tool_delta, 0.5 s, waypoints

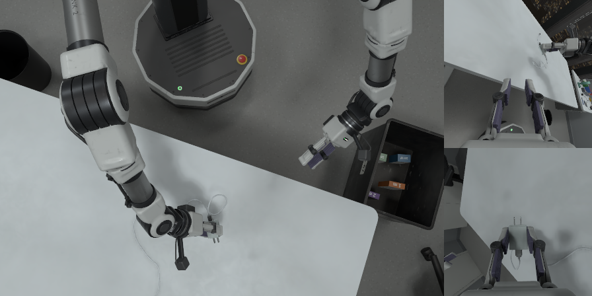R -15 1015 -98, 56 80 -21, -83 52 -18, 33. L 247 983 89, -61 50 -62, -73 -66 18, 28. Camera 1108, 1 99 12, 100 -1 0

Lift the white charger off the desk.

R491399543506509540467 L544551581512501473500
